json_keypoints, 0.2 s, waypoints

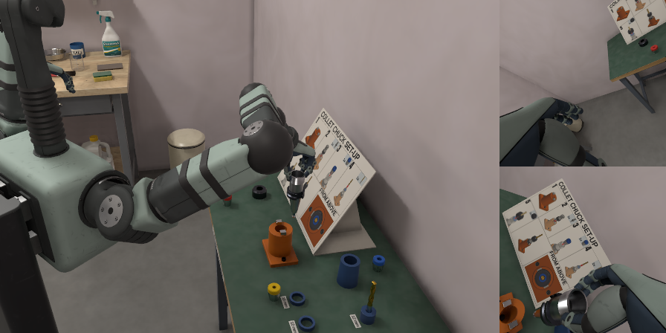R 514 -300 280, 0 0 -100, 94 -33 0, 32, tips 13 16 104, 20 59 105, 5 60 105, -8 36 47. L 305 418 372, 0 0 -100, -100 0 0, 81, tips 13 10 103, 18 -89 104, 3 -89 105, -11 -90 102. Base. Camera -332 -832 895, 67 54 -51, 63 -77 1
{"right": {"points": [514.3, -299.9, 400.4, 489.9, -291.4, 280.4, 538.7, -308.4, 280.4], "thumb": [12.8, 15.6, 104.4], "index": [20.1, 59.4, 105.3], "middle": [4.9, 60.4, 105.4], "ring": [-8.3, 35.6, 47.0]}, "left": {"points": [305.0, 417.9, 492.4, 254.3, 417.9, 372.5, 354.9, 417.9, 372.2], "thumb": [12.6, 10.3, 103.3], "index": [17.8, -89.0, 104.3], "middle": [3.3, -89.5, 105.3], "ring": [-10.6, -90.1, 102.1]}, "base": [0.0, 0.0, 0.000]}

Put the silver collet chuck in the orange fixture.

{"right": {"points": [510.7, -265.0, 380.4, 494.5, -254.7, 260.5, 527.2, -273.4, 260.4], "thumb": [15.7, 47.3, 93.4], "index": [18.1, 43.7, 100.4], "middle": [4.5, 44.6, 99.4], "ring": [-8.3, 34.9, 47.7]}, "left": {"points": [303.5, 419.7, 492.4, 253.1, 419.5, 372.4, 353.7, 419.4, 372.3]}, "base": [-0.3, 0.2, -0.001]}
